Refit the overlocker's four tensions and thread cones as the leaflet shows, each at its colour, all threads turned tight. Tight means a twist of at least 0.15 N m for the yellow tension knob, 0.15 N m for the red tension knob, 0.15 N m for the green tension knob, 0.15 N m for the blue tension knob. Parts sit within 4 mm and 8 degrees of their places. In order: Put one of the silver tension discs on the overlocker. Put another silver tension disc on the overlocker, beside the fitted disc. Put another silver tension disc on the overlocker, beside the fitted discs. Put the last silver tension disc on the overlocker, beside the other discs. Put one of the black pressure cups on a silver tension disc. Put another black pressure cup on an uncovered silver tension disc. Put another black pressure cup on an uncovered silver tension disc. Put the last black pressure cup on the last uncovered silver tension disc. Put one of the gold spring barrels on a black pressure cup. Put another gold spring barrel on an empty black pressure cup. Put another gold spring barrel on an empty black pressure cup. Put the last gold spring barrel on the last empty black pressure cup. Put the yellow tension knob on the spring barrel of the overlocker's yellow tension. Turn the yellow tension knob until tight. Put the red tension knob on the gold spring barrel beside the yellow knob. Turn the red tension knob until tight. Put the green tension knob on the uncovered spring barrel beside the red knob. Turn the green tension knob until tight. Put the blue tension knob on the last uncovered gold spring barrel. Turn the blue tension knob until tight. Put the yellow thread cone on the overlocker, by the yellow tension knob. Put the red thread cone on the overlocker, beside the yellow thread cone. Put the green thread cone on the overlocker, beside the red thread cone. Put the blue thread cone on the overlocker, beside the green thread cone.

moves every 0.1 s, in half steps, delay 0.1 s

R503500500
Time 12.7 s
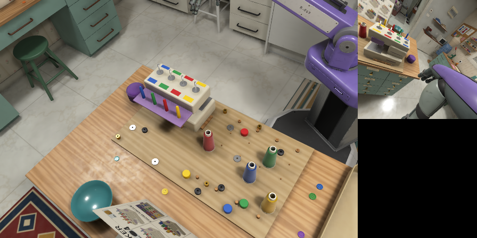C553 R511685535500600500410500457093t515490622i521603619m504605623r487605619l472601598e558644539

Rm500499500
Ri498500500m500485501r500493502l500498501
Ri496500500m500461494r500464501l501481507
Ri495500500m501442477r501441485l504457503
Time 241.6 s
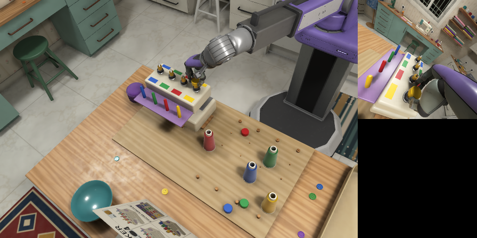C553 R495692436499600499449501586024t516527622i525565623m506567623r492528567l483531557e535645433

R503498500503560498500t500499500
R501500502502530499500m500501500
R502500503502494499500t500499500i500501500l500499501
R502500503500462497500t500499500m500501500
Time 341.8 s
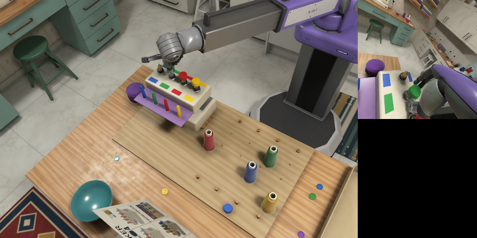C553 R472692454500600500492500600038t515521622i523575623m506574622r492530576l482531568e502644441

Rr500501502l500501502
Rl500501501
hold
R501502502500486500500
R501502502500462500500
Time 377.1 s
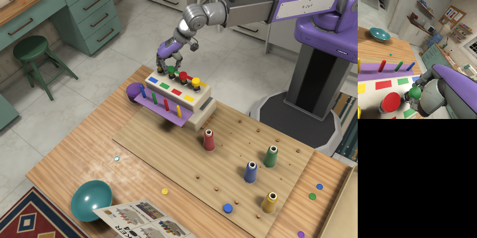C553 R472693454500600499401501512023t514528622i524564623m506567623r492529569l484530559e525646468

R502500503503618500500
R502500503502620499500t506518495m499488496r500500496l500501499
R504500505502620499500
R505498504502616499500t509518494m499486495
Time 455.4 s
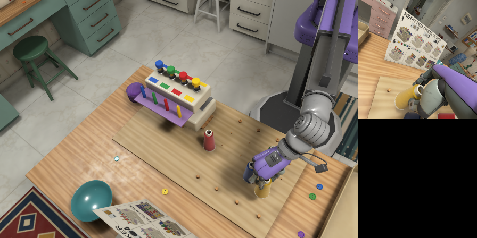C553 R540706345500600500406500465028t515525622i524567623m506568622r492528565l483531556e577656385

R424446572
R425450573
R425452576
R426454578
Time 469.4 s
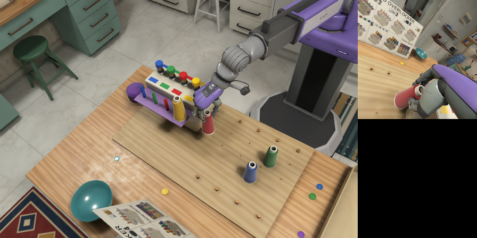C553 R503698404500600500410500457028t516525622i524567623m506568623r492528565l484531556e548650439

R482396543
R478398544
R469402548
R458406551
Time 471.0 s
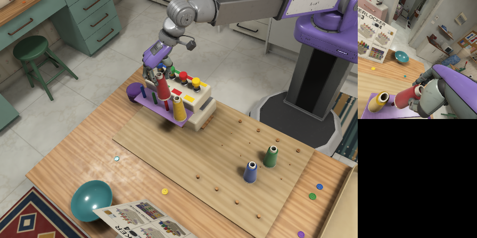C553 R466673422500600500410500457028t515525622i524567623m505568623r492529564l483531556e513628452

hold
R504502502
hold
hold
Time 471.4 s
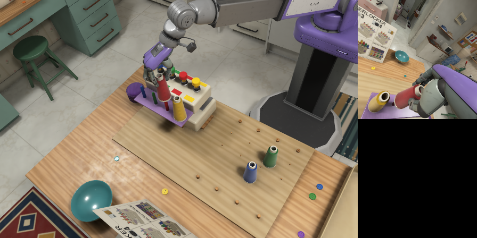C553 R466674422500600500410500457028t515525622i524567623m505568623r492529564l483531556e514628452

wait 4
R501506502501500502500
R501512502501500504500
R501514502
R501512502
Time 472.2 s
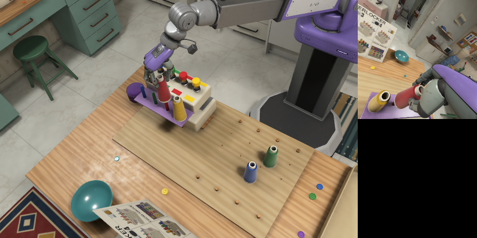C553 R466675422498600500410499457028t515525622i524567623m505568623r492529564l483531556e515630452

R501512502
R501514502
hold
hold
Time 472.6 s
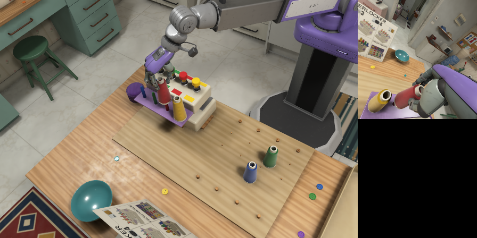C553 R466678422498600500410499457028t515525622i524567623m505568623r492529564l483531556e515633452

hold
R502514503
R502530503
R501546502
R501550502
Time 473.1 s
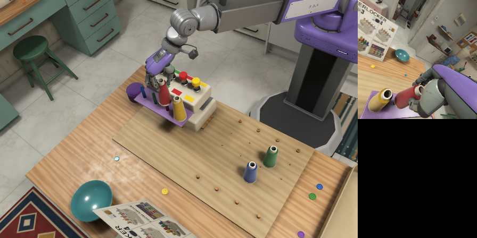C553 R466682422498600500410499457028t515525622i524567623m505568623r492529564l483531556e515637452

R501550502
R501544502
R500534503
R500522503t501517495i498489498m500492497
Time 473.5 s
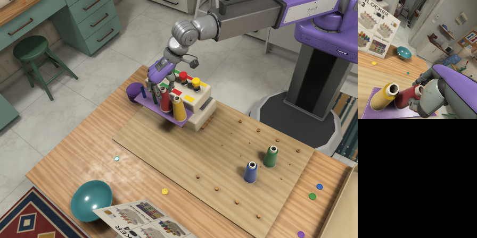C553 R466691422498600500410499457028t515525622i524567623m505568623r492529564l483531556e515645452

R502512503t500506499i499496499m500497499r500500499
Rt500499500i500501500m500501500r500500501l500500501
Rr499500500l499500500
Rt501500500i500501500m500501500r500500499l500500499
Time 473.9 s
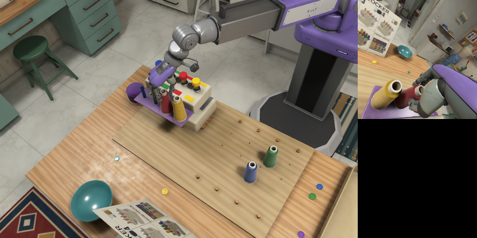C553 R466693422498600500410499457031t515523622i524568623m505570623r493529565l483531557e515646452

Rt500499500i500501500m500501500r500500499l501500500
Rt500497500i500503500m500503500l501500500
Rt500494500i500508500m500507500r500500503l500500502
Ri500509500m500507500l500500509
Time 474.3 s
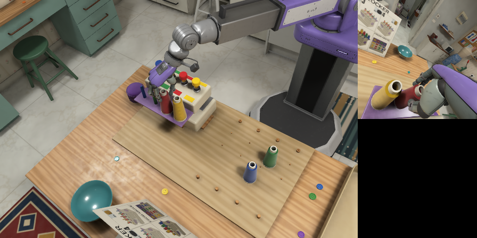C553 R466693422498600500410499457035t515521622i524570623m506572623r493529564l483531556e515646452

Rt500497500i500506500m501504500r499501509l500500507
Rr499501506l500501510
Rr499501504
Rr500501503
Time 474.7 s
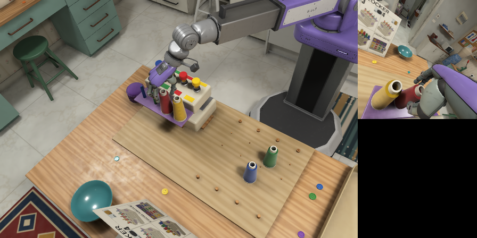C553 R466693422498600500410499457045t515517622i524578623m506577623r492530573l482531565e515646452

Rr500501503l500502504
Rr500501503l500501502
Rr499501503l500501502
Rl500500502
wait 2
R501488502
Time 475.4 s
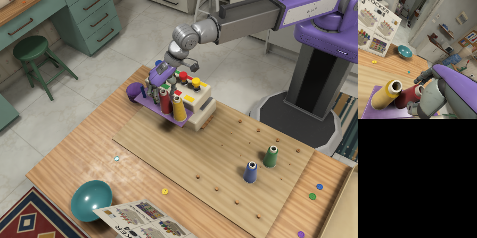C553 R466693422498600500410499457045t515517622i524578623m506577623r491531578l481532570e515646452

R501474502m500501500
R504456502t500498500i500502500m500502500
R512446499
R536448485
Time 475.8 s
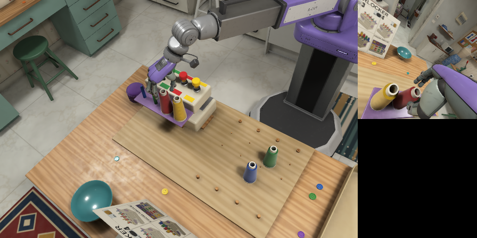C553 R467686422498600500410498457048t515516622i524579623m507579623r491531578l481532570e515640452

R566460471
R591476457
R603492453
R607504453
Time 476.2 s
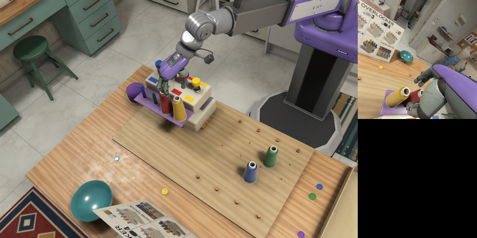C553 R483680414498600500410498457049t515516622i524579623m507579623r491531578l481532570e530635446

R607514453
R605526454
R604536455
R602542456
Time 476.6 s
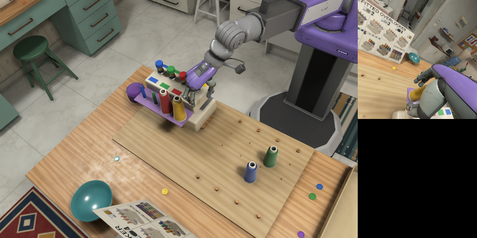C553 R504685404498600500410498457049t515516622i524579623m507579623r491531578l481532570e549640438

R601548457500500497500
R599552459
R597552460
R597550460499500498500
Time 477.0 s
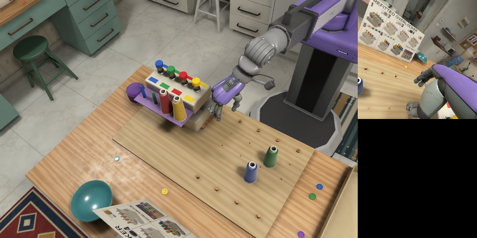C553 R524695395498600501410499457049t515516622i524579623m507579623r491531578l481532570e566648431

R598548457
R598548457
R601548457
R597550460
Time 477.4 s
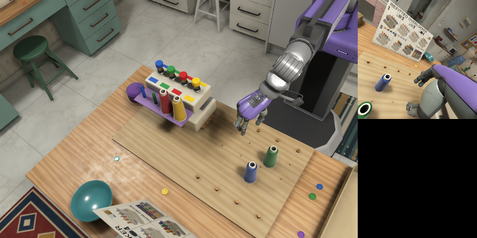C553 R543704386498600500410499457049t515516622i524579623m507579623r491531578l481532570e583656425

R591552462
R572554469499500496500
R552552479
R527548490
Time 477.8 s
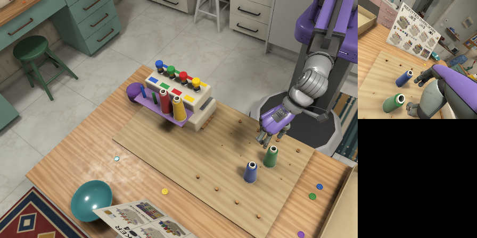C553 R558715379500600500410500457049t515516622i524579623m507579623r491531578l481532570e595665419

R510536497
R502524503
R501512504
hold
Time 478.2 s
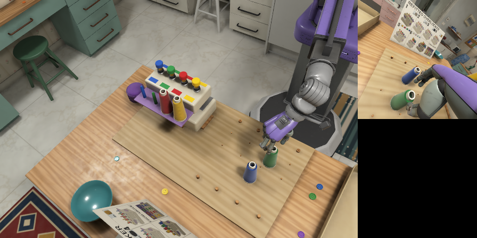C553 R560720378500600500410500457049t515516622i524579623m507579623r491531578l481532570e596669419

hold
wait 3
R498500501
hold
hold
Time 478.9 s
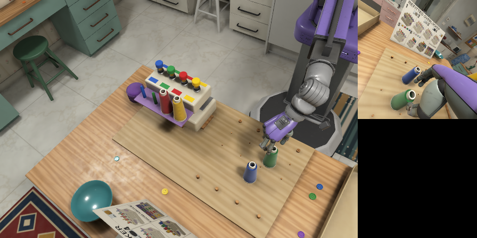C553 R559721378500600500410500457049t515516622i524579623m507579623r491531578l481532570e596669419

hold
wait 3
R501518504
R501536504
R501546504
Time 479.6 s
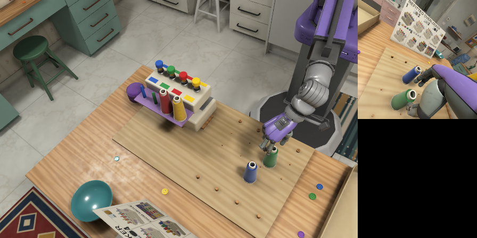C553 R560724378500600500410500457049t515516622i524579623m507579623r491531578l481532570e596672419

R500542503
R500530503
R500518503498500501500
R500510503
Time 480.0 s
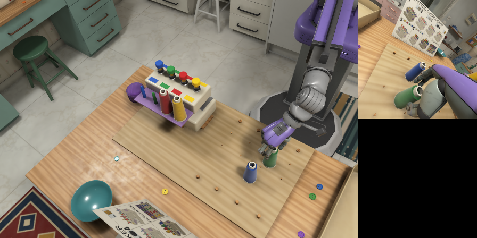C553 R559730378500600500410500457049t515516622i524579623m507579623r491531578l481532570e596678419

R500506503
hold
hold
Rt500504500i500501500m500496500
Rt500506500i499500500m500495500
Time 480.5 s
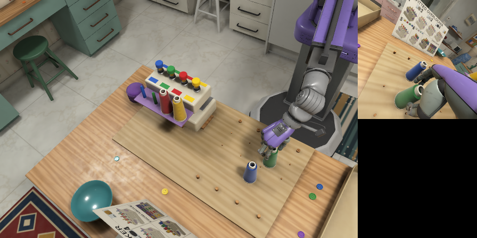C553 R559731378500600500410500457048t515516622i524580623m507579623r491531578l481532570e596678419

Rt500505500m500495500
Rt500504500m500495500
Rt500503500m500495500
Rt500503500m500495500
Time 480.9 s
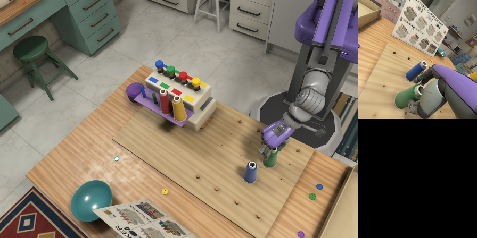C553 R559731378500600500410500457039t515522622i523580623m506572623r491531578l481532570e596678419

Rt500504500i500505500m500495500
Rt500504500m500495500
Rt500504499i500502500m500498499r500500499
Rt501511497i500495500m500495498r501499496l501500497
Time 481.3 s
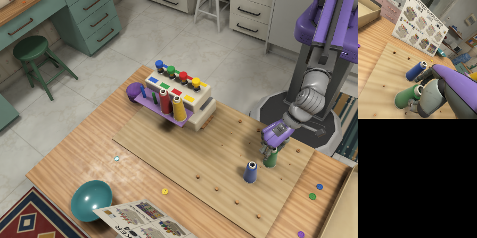C553 R559731378500600500410500457038t515523622i523584623m507569623r491531578l481532570e596678419

Rt501516495i500492500m499492497l502499496
Rr500499496
Ri500495499m499489496r500499496l502500496
Rt500516496i500493499m500484496r500499496l502500496
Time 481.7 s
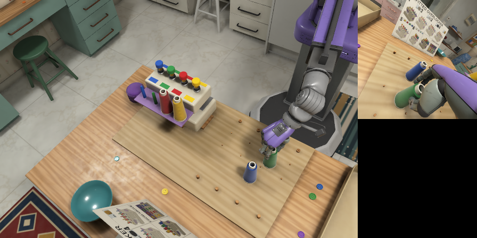C553 R559731378500600500410500457031t516527621i523576623m506570623r492530574l483531566e596678419

Rm500484495r500499496
Rr500499496l501499496
Rt500518495m500484495r500499496l500499496
Rt500518494m500484494r500499496
